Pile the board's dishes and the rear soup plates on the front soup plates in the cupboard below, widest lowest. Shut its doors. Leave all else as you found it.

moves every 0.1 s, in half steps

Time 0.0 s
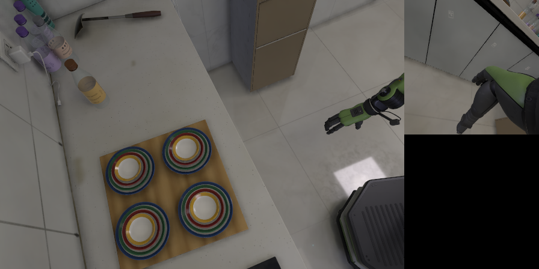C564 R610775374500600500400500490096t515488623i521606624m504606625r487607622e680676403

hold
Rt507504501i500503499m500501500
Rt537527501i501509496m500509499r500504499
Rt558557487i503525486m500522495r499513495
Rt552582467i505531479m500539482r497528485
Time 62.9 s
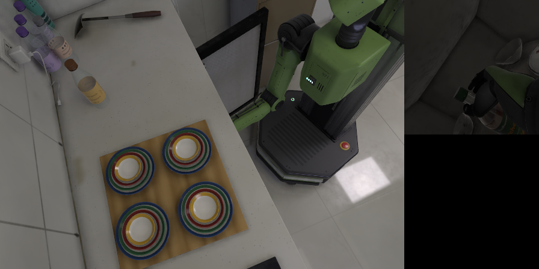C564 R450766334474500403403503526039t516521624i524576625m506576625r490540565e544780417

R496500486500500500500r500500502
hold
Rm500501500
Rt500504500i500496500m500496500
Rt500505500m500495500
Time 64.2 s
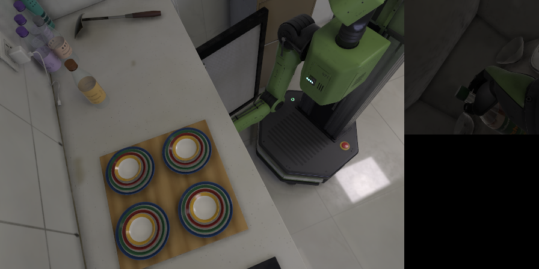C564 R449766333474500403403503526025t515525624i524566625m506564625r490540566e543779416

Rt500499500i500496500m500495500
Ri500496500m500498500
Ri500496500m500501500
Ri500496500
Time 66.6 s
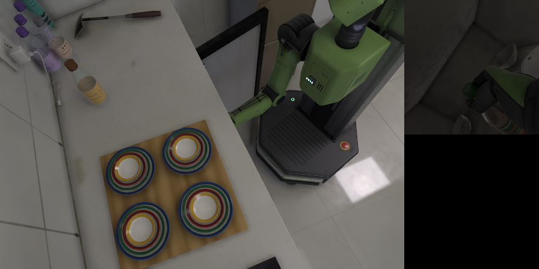C564 R452764344473500404404503527000t514538622i522550623m506552622r490543556e546781425

R511500529i499495498
R507504520t503513496i498493498m500496499
R503506511
R502512504t502509498i499493498
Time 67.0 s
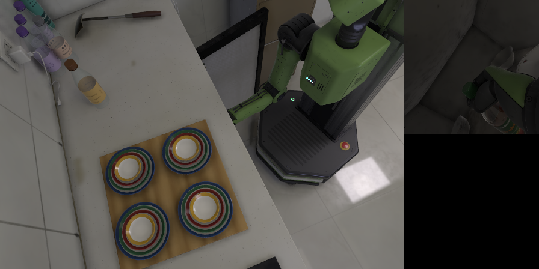C564 R454765347473499404404503527000t514539622i522551624m506550622r490543555e547782430

Rt501503499i500497498m500500499
R500510500t500499500i500500499m500502500
Rt499498499i500502499m500503499
Rt499497500i500503500m500504500
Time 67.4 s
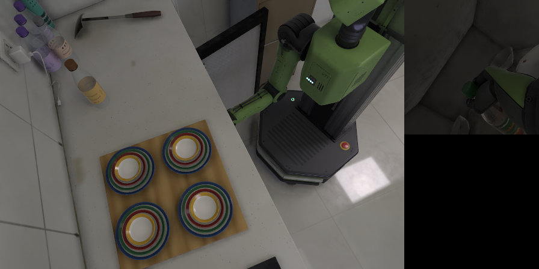C564 R454765348473499404404502527001t515537622i523552623m507553622r490543555e548782430

Rt499496500i500504500m500504500
Rt500485502i501517502m500518502r500497503
Rt500481502i501521502m500523502r500498507
Ri501519501m500520502
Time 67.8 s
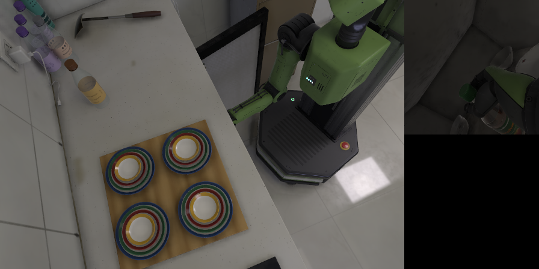C564 R454766347473500404404503527035t514521624i524570625m507573624r490540560e548782430

Rt501492501m500509501r500499506
Ri500505500r500500505
hold
hold
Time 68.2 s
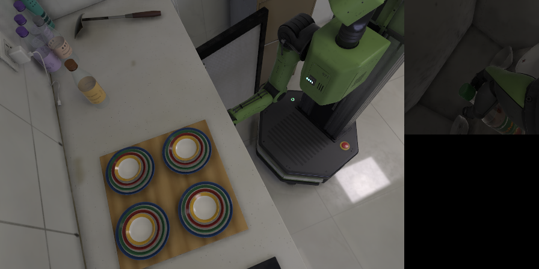C564 R454766347473500404404503527046t515517624i524577625m507578625r490540565e548782430

hold
hold
hold
hold
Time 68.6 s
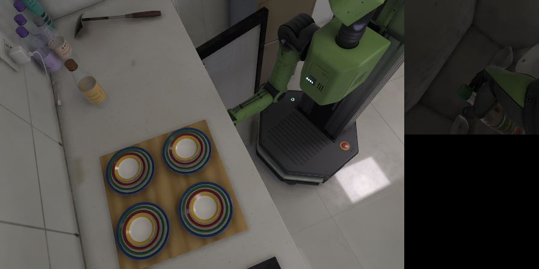C564 R454766347473500404404503527046t515517624i524577625m507578625r490541566e548782430

hold
hold
hold
hold
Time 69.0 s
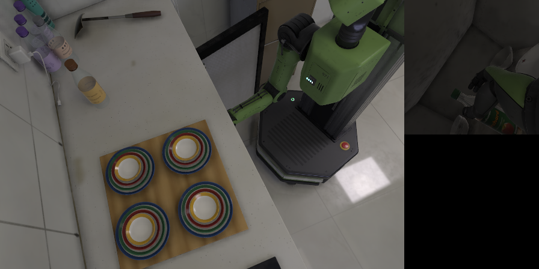C564 R454766347473500404404503527046t515517624i524577625m507578625r490541566e548782430

hold
hold
hold
hold
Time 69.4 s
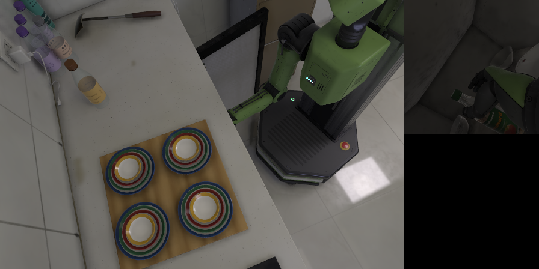C564 R454766347473500404404503527046t515517624i524577625m507578625r490541566e548782430

hold
hold
hold
R493500489t500499500i500501500m500501500
